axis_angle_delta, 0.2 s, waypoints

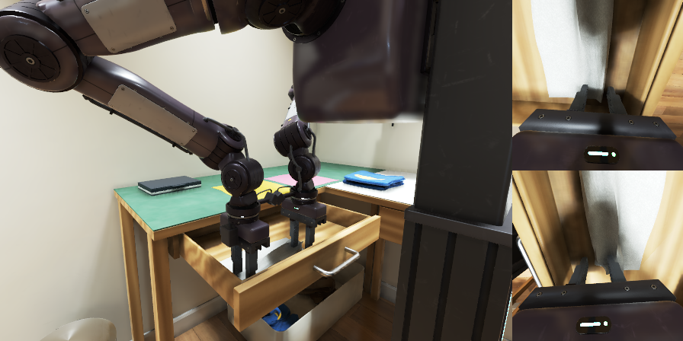R 197 -6 732, 0 0 -100, 100 1 0, 36. L 196 182 733, 0 0 -100, -100 0 0, 36. Base. Camera -169 450 1031, 76 -63 -17, -64 -77 0

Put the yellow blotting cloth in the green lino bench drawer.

right position: -0.2 0.0 0.7
left position: -0.2 0.0 0.7
